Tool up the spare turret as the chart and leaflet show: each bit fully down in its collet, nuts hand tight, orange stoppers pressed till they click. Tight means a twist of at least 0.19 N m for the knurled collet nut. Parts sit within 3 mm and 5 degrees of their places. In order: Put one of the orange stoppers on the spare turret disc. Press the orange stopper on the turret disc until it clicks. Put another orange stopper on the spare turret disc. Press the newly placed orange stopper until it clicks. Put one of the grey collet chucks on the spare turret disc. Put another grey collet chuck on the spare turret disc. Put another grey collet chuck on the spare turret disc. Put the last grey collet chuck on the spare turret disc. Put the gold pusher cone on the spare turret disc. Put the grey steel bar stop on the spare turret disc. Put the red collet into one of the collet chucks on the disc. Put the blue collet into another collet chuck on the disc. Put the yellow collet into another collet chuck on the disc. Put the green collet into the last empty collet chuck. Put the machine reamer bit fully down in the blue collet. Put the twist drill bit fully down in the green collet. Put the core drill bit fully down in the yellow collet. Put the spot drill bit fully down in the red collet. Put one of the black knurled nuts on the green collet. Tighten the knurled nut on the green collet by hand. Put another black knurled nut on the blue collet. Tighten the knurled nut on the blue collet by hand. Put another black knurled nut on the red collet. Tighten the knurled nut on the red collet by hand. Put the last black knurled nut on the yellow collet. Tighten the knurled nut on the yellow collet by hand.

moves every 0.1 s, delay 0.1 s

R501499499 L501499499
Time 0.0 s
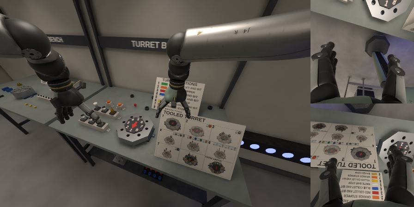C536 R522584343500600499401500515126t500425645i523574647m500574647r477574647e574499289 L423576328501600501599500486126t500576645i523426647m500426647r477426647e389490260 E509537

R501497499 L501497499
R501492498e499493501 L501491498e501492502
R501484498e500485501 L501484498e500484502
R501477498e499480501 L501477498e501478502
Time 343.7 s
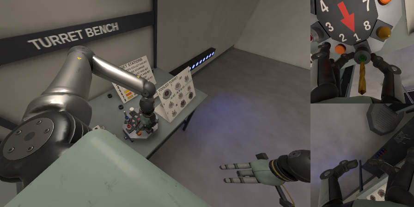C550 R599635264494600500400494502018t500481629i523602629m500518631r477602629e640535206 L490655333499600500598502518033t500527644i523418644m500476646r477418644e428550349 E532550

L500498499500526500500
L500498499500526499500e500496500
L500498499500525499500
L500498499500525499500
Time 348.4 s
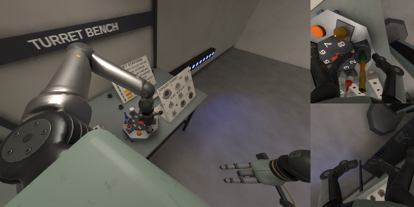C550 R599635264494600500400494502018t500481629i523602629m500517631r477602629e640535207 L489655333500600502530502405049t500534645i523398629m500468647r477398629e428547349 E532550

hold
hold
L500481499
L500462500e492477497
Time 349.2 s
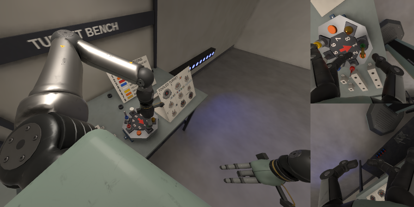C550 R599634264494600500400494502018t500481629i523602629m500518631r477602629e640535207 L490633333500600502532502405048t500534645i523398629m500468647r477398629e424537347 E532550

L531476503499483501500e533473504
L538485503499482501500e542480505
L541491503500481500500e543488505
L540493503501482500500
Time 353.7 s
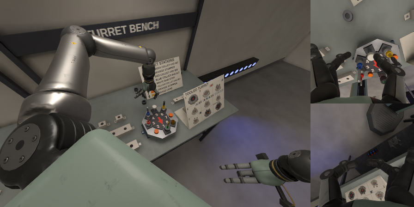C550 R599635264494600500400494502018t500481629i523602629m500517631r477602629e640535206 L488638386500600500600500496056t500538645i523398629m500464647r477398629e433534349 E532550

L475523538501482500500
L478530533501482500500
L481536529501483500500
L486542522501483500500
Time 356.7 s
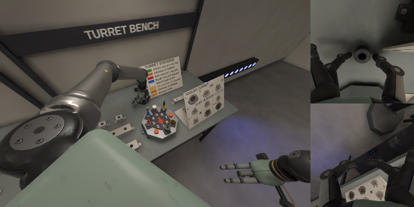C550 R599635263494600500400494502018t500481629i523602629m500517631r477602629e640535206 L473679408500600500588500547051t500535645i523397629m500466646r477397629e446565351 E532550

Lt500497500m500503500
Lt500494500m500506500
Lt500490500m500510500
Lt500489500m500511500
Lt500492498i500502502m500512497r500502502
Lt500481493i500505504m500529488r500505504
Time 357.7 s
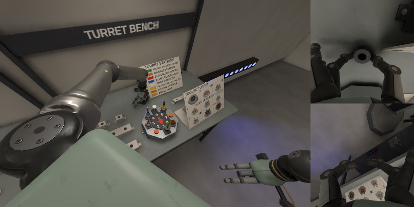C550 R599635263494600500400494502018t500481629i523602629m500517631r477602629e640535206 L473679408500600500588500547033t500526644i523404634m500475646r477404634e446565351 E532550

Li500507505r500507505
Li500507504r500507504
Li500507504r500507504
L500494498i500507504r500507504
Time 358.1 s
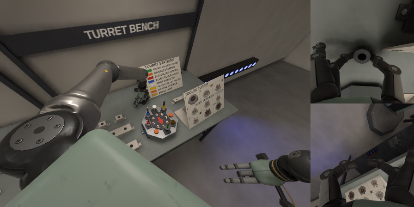C550 R599635263494600500400494502018t500481629i523602629m500517631r477602629e640535206 L473679408500600500588500547033t500526644i523412640m500475646r477412640e446565351 E532550

L500485498i500507504r500507504
L501474493501500500500
L504465483
L506460474
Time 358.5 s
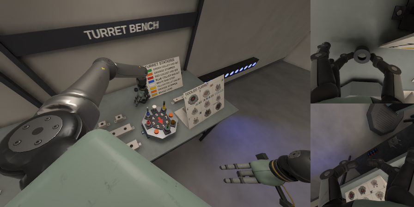C550 R599635263494600500400494502018t500481629i523602629m500517631r477602629e640535206 L474671406500600501588500547033t500526644i523419644m500475646r477419644e439558351 E532550

L508460468
L509461466
L509462464e479478495
L509464464
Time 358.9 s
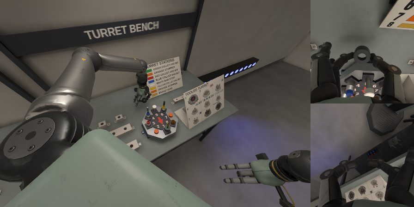C550 R599635264494600500400494502018t500481629i523602629m500517631r477602629e640535206 L478655393500600501588499547033t500526644i523420645m500475646r477420645e427547349 E532550

L509465463
L510464463
L509465462
L509467462e495483496
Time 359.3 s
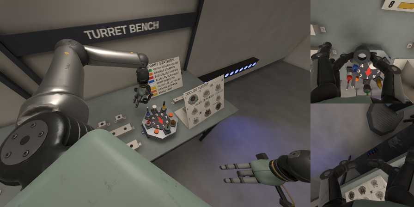C550 R599635264494600500400494502018t500481629i523602629m500518631r477602629e640535206 L482640377500600501588499547033t500526644i523420645m500475646r477420645e420541346 E532550

L510468461e496478496
L509476465e501484498
L507491472499500500500e502494500
L505501481
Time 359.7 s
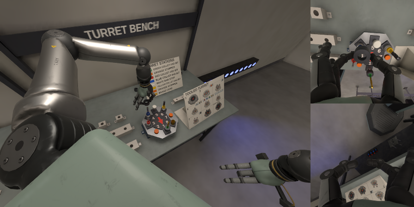C550 R599635264494600500400494502018t500481629i523602629m500517631r477602629e640535207 L486629364500600501588499547033t500526644i523420645m500475646r477420645e419535345 E532550

L502502492
hold
hold
hold
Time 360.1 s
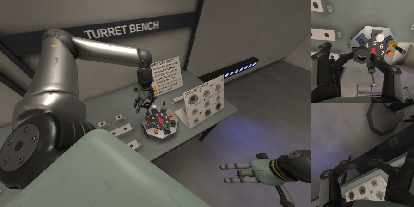C550 R599635264494600500400494502018t500481629i523602629m500518631r477602629e640535206 L487629359500600500588500547033t500526644i523420645m500475646r477420645e419535345 E532550

L499504498
L499510498
L499515498
L500518498
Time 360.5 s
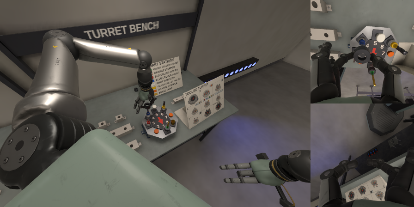C550 R599635264494600500400494502018t500481629i523602629m500518631r477602629e640535207 L487632359500600500588500547033t500526644i523420645m500475646r477420645e420536345 E532550

L500520499500500501500
L500520499
L499519499
L499519499
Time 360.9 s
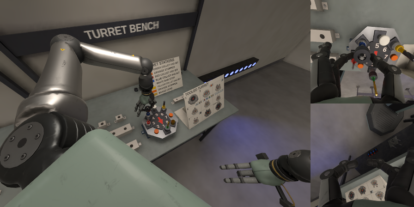C550 R599635264494600500400494502018t500481629i523602629m500517631r477602629e640535206 L487642359499600500588501547033t500526644i523420645m500475646r477420645e422541347 E532550

L499516499
L500512499
L500506499
hold
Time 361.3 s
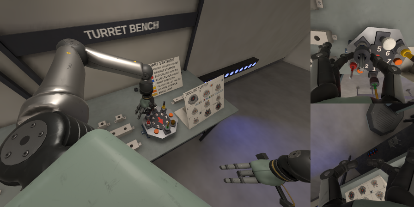C550 R599635264494600500400494502018t500481629i523602629m500517631r477602629e640535206 L487648359499600500588501547033t500526644i523420645m500475646r477420645e423543347 E532550

hold
hold
L499500499
L499502499
L500503499500500501500
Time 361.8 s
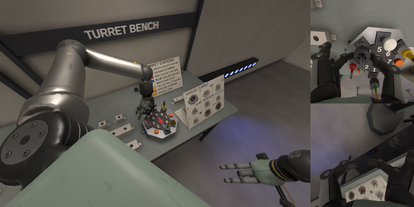C550 R599635264494600500400494502018t500481629i523602629m500517631r477602629e640535206 L487649359499600500588501547033t500526644i523420645m500475646r477420645e423544347 E532550

L500504499
L500504499
L500504499
L499503498
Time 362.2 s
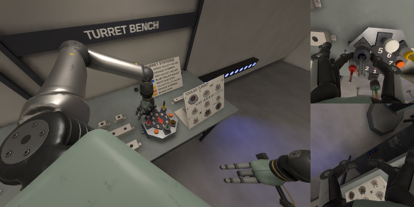C550 R599635264494600500400494502018t500481629i523602629m500517631r477602629e640535206 L487651359498600500588502547033t500526644i523420645m500475646r477420645e424545348 E532550

L499504498e502500501
L499504499e503500501
L500503499e502501501
L500502499e502502501
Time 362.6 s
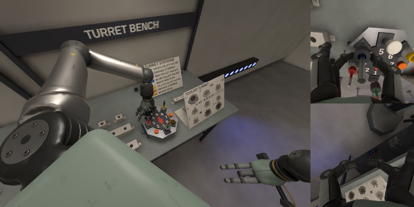C550 R599634264494600500400494502018t500481629i523602629m500518631r477602629e640535206 L487652359498600500588502547033t500526644i523420645m500475646r477420645e425545348 E532550

Le502501501
hold
hold
hold
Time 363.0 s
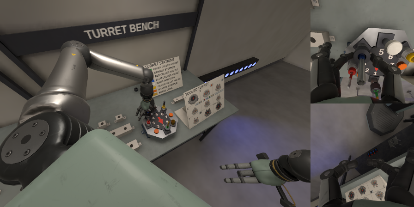C550 R599634264494600500400494502018t500481629i523602629m500518631r477602629e640535206 L487653359498600500588501547033t500526644i523420645m500475646r477420645e425545348 E532550

L500501498500510500500
L499500498500528500500
L499500498500541500500
L499500498500545500500
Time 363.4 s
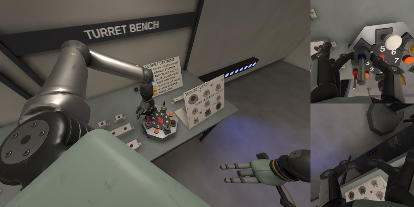C550 R599634264494600500400494502018t500481629i523602629m500517631r477602629e640535206 L487653359498600501597502522033t500526644i523420645m500475646r477420645e425545348 E532550

L499500499500546500500
L499500499499546500500
L499500499500546500500
L500500498500545500500
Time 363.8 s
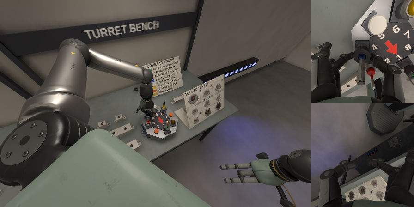C550 R599634264494600500400494502018t500481629i523602629m500518631r477602629e640535206 L487653359499600502585502448033t500526644i523420645m500475646r477420645e425543348 E532550

L500500498500545500500
L500499498500538500500
L500499498500521500500
hold
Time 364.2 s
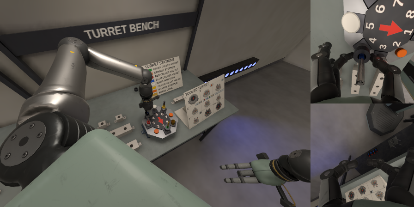C550 R599634264494600500400494502018t500481629i523602629m500518631r477602629e640535206 L487653359499600502549502413033t500525644i523420645m500474646r477420645e425542348 E532550

hold
L500499499500500500500
hold
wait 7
L500500498500499500500t500482494m500530488
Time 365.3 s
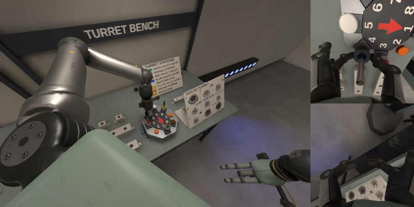C550 R599634264494600500400494502018t500481629i523602629m500517631r477602629e640535206 L487653359499600502547502412033t500525644i523420645m500474646r477420645e425542348 E532550

Lt500498500m500503500
L500500498500498499500t500501500m500500501
Lm500501500
L500500499499496500500t500501500m500501500
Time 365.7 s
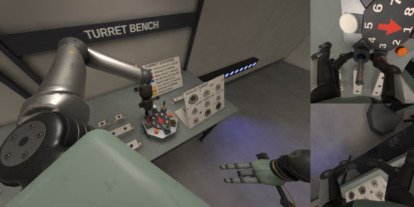C550 R599634264494600500400494502018t500481629i523602629m500517631r477602629e640535206 L487653359500600503549502413038t500527644i523420645m500471647r477420645e425542348 E532550

L500500499499491500500t500501500m500501499
L500500499500474500500t500503500m500499499e497512500
L499499499501456500500t500503500
L498499499501447500500
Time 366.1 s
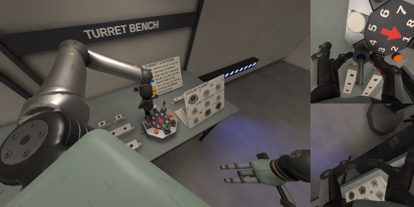C550 R599634264493600500400494502018t500481629i523602629m500518631r477602629e640535206 L487653359499600502578502438041t500529644i523420645m500470646r477420645e423545347 E532550

L500499500500446500500i500495497r500495497
L500500500500446500500t500502500i500487492r500487492
L500500500500446500500t500502501i500486492m500499501r500486492e502503501
L500499500501445500500i500487492r500487492e503498501
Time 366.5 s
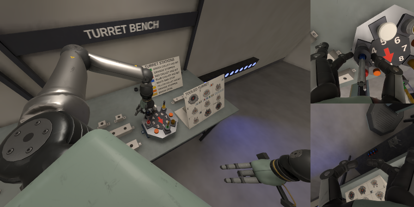C550 R599634264494600500400494502018t500481629i523602629m500517631r477602629e640535206 L487653359499600501600501504043t500531644i523412640m500470646r477412640e423548348 E532550

L500499499501446500500i500491493r500491493
L500499499500446500500t500501500i500494495r500494495
L500499500500450500500
L499499499500468500500
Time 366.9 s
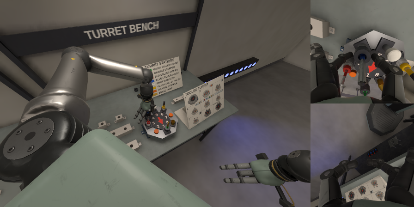C550 R599635264494600500400494502018t500481629i523602629m500517631r477602629e640535207 L487654359499600499560501580046t500532645i523401633m500469647r477401633e423551348 E532550

L499499499i500496496r500496496
L500500499500498500500r500497497
L500500499i500497497r500497497
Li500497498r500496496
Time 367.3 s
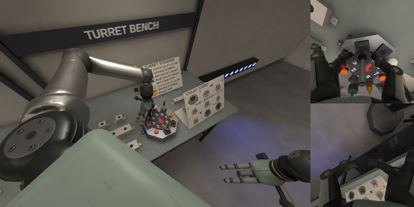C550 R599635264494600500400494502018t500481629i523602629m500518631r477602629e640535207 L487654359499600499551501586046t500533645i523401632m500469647r477400632e423551347 E532550

Lt500499500m500502500r500497497
L499499499500501500500t500495500i500497497m500505500
L499499499500502500500m500505500
L500499499500504500500t500495500m500505500
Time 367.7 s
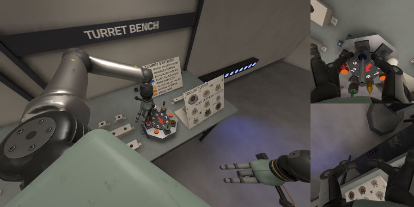C550 R599635264494600500400494502018t500481629i523602629m500517631r477602629e640535206 L487654359499600499552501586041t500530645i523398630m500472647r477401632e423551347 E532550

L500499499500509500500t500499500m500501500e503495502
L500499499500526500500t500489497i500503502m500519494r500498498
L500499499500544500500t500477492i500506505m500535485r500501501
L500499499500552500500t500472488i500506505m500541478r500504503
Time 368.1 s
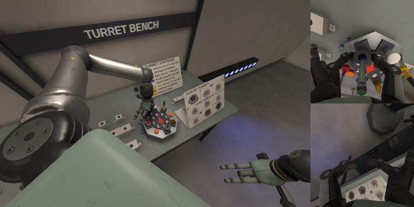C550 R599634264494600500400494502018t500481629i523602629m500517631r477602629e640535206 L487653359498600500580502561035t500528645i523400631m500475646r477402633e424549348 E532550

L500498500500555500500t500474490i500506505m500538481r500506504e502494501
L500498500500555500500t500475491i500506505m500537483r500506504
L500498499500554500500t500477492i500507505m500535484r500507504e503493501
L500498499500555499500t500478492i500507504m500534485r500507504
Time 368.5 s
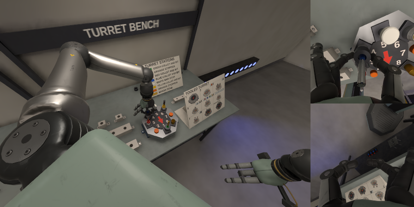C550 R599633264493600500400494502018t500481629i523602629m500518631r477602629e640535206 L487652359498600501600502493034t500527644i523406636m500475646r477408638e424546348 E532550

L500498499500554499500t500479493i500507504m500533486r500507504
L500498499500555500500i500507504m500532486r500507504
L501498499500550500500t500480494i500507504m500532487r500507504e505492501
L501498499500531500500i500507504m500531487r500506503
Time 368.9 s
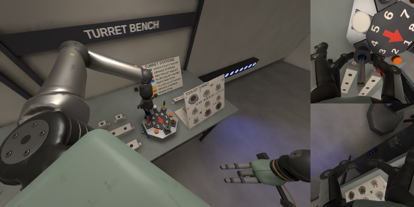C550 R599634264494600500400494502018t500481629i523602629m500517631r477602629e640535206 L487653359499600502563502423034t500527644i523415642m500475646r477417643e424545348 E532550

L501498499500512500500i500506503
Lt500481494m500530488r500503501
hold
Lt500486496m500522493
Lt500495499i500499500m500508498r500499500
L500498499500498500500t500501500m500500501
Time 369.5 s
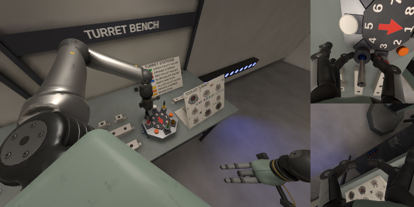C550 R599634264494600500400494502018t500481629i523602629m500517631r477602629e640535206 L487653359499600502547502412035t500527645i523422645m500475647r477423645e425543348 E532550

L500498499500495500500m500500499
L500499500500490500500t500501500m500500499
L500499499500473500500t500501500
L499499499500455500500t500503500m500498500
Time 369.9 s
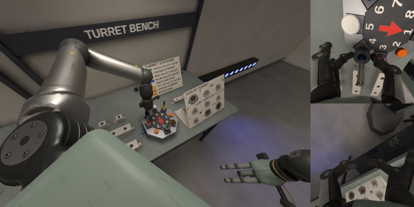C550 R599634264494600500400494502018t500481629i523602629m500517631r477602629e640535206 L487653360499600502558502419039t500529645i523421645m500472647r477421645e425544348 E532550

L499500499500448499500t500504500m500497500
L499500499500446500500
L499499499500446500500t500501500i500495497m500498500r500494497e502503501
L500499499501446500500i500488493m500499500r500487492
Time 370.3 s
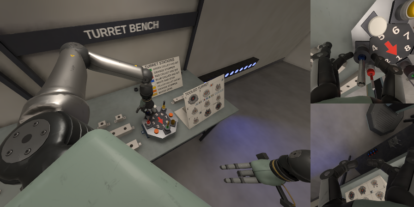C550 R599634264494600500400494502018t500481629i523602629m500517631r477602629e640535207 L487653359499600501598501483045t500532645i523421645m500470647r477421645e424547348 E532550

L500499499501446500500i500483489r500486492
L499500498500446500500i500484489r500487491
L499499500500446500500i500489491r500489492
L499500499500450500500i500493495r500491493e500504501
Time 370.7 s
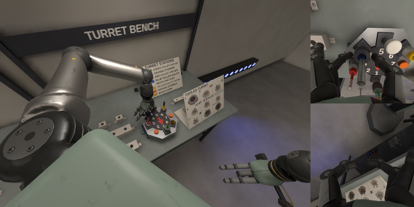C550 R599636264493600500400493502018t500481629i523602629m500517631r477602629e640536207 L487654359499600500586501552045t500532645i523405635m500469647r477407637e423550348 E532550

L500499499501469500500t500501500i500496497r500494495
L500499499500489500500
L500498499500498500500
Lr500499499
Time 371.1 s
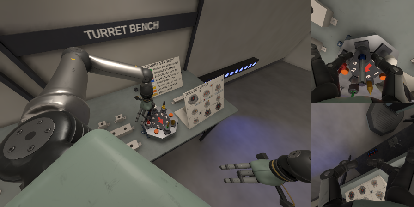C550 R599635264494600500400494502018t500481629i523602629m500517631r477602629e640535206 L487653359499600499552501586046t500533645i523397629m500469647r477398630e423550347 E532550

hold
Lt500498500m500502500
L500499499500501500500t500495500m500505500
L500499499500502500500m500505500
L500500499500504500500t500495500m500505500
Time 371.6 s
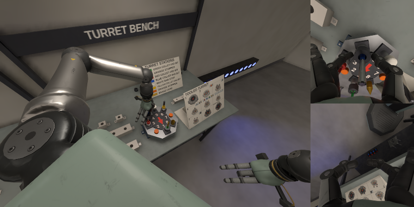C550 R599635264494600500400494502018t500481629i523602629m500517631r477602629e640535206 L487653359499600499552501585043t500531645i523398629m500471647r477398629e423550347 E532550

L499500499500509500500t500499500m500502500
L499499499500526500500t500488496i500502501m500520493r500503503
L499499499500544500500t500476491i500504504m500537483r500505505
L500500499500553500500t500470487i500506505m500543477r500506505e503493502
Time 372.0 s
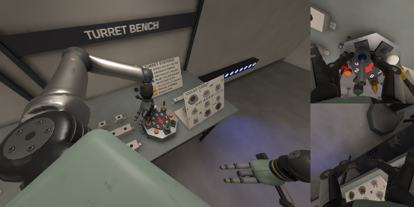C550 R599635264494600500400494502018t500481629i523602629m500517631r477602629e640535206 L487653359498600500574501567036t500528645i523399631m500475646r477399630e423550348 E532550

L500499499500554500500t500472489i500506505m500540480r500506505
L500499499500554500500i500506505r500508506
L500499499500555500500t500474490i500507505m500539481
L499499499500555500500i500507505m500539482r500503502e503492501
